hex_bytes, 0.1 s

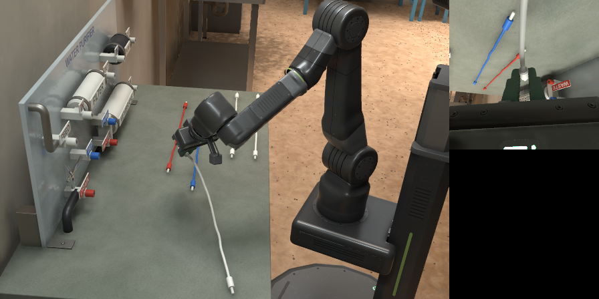R -69 758 1245, -33 79 51, -83 2 -56, 12. Base. Camera 890, 2 52 86, 100 -5 0

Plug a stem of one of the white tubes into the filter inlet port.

74490A7A87188026E4FFF800800800
